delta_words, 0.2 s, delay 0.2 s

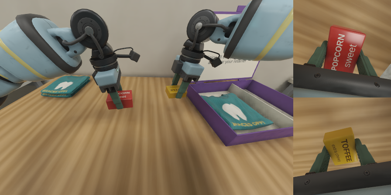R 119 220 325, -17 98 -1, 13 1 -99, 52. L -96 223 273, 13 99 1, 14 -1 -99, 57. Base. Head 3 38. Camera 366, 0 62 79, 100 0 0

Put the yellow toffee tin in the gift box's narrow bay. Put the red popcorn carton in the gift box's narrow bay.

R up 1 near 1 close 1 L up 1 near 1 close 2 B506429499
